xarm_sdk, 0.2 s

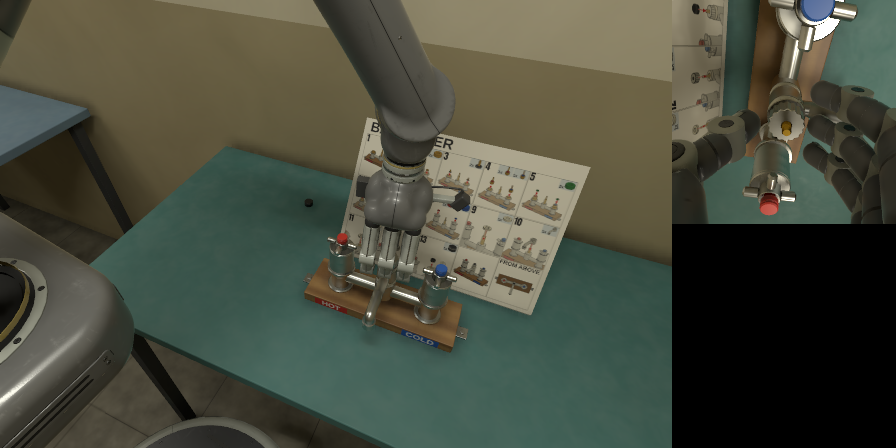R 506 -236 157, 0 -1 -100, -97 -25 0, 40, tips 0 -32 176, 30 30 178, 0 31 178, -30 30 178. Camera 72 -367 661, 62 34 -70, 49 -87 1
arm.set_servo_cartesian([505.8, -235.8, 156.6, 179.9, -0.4, -75.4])
arm.set_gripper_position(223)
arm.move_thumb(0.0, -32.5, 176.1)
arm.move_index(30.3, 29.8, 178.1)
arm.move_middle(0.0, 30.7, 178.0)
arm.move_ring(-30.3, 29.7, 177.8)

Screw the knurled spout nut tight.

arm.set_servo_cartesian([504.7, -234.8, 156.3, 179.8, -0.2, -48.3])
arm.move_thumb(0.0, -32.6, 176.1)
arm.move_index(30.3, 30.2, 178.2)
arm.move_middle(0.0, 30.4, 177.9)
arm.move_ring(-30.3, 29.8, 177.8)
